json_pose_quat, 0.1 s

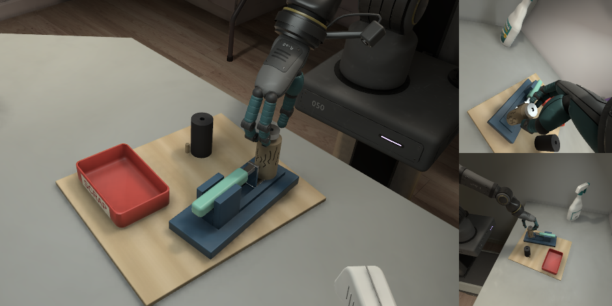R 475 43 868, -2 0 -100, 100 -1 -2, 33, tips 13 16 104, 20 62 105, 5 63 105. Camera 918 315 1259, -61 -46 -65, -65 76 6
{"arm": {"position": [0.475, 0.043, 0.868], "rotation": [0.005, -0.709, -0.705, 0.007], "gripper": 0.033, "thumb": [0.013, 0.016, 0.104], "index": [0.020, 0.062, 0.105], "middle": [0.005, 0.063, 0.105]}}

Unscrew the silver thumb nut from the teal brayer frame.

{"arm": {"position": [0.476, 0.043, 0.870], "rotation": [0.003, -0.850, -0.527, 0.001], "gripper": 0.034}}
